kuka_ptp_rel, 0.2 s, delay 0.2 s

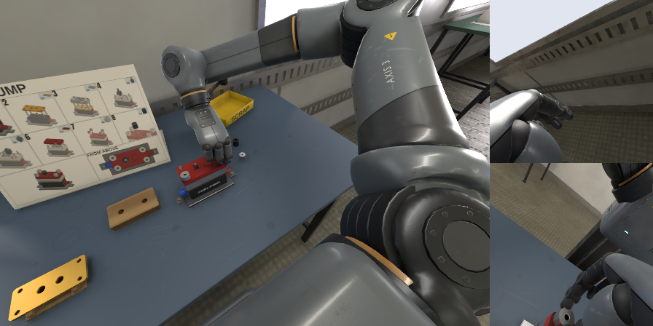R joints 110 64 -114 93 -39 98 38, 432 -157 938, 0 0 -100, -100 4 0, 5, tips 15 31 123, 25 61 124, 6 44 66, -13 41 59. L joints -35 59 64 135 60 -101 45, 313 566 1011, 0 1 -100, -70 -71 -1, 96, tips 17 13 122, 29 -106 123, 6 -107 125, -18 -107 121. Torso joints 532. Base. Camera 117 -41 1285, 57 -35 -74, -52 -85 0

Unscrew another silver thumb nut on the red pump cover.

R: PTP_REL {A1 3.46, A2 -1.46, A3 0.48, A4 5.16, A5 -10.54, A6 0.95, A7 -18.41}
R: GRIP(0.0)
R: SET_thumb({thumb_x 0.0, thumb_y -1.9, thumb_z 1.0})
R: SET_index({index_x 0.0, index_y 2.1, index_z 1.1})
L: PTP_REL {A1 -0.04, A2 -0.06, A3 -0.08, A4 0.06, A5 -0.07, A6 0.06, A7 0.03}
